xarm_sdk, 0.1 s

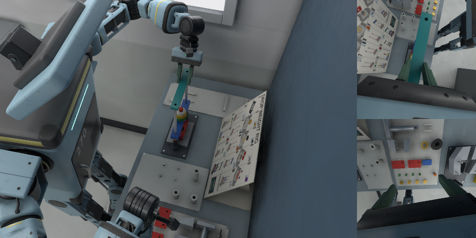R 320 -260 254, 0 0 -100, 0 -100 0, 110. L 384 288 332, -8 -46 -88, -99 17 0, 29. Base. Camera 432 -503 1182, -5 58 -81, 100 9 1
right.set_servo_cartesian([320.4, -259.7, 254.2, -180.0, 0.0, -0.1])
right.set_gripper_position(850)
left.set_servo_cartesian([383.7, 288.3, 332.0, 179.7, -28.1, -99.6])
left.set_gripper_position(227)
base.move(0.0, 0.0, 0.0)

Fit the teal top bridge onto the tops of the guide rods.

right.set_servo_cartesian([320.1, -259.8, 254.0, -180.0, 0.0, -0.1])
left.set_servo_cartesian([383.7, 288.3, 327.0, 179.7, -28.2, -99.6])
left.set_gripper_position(139)
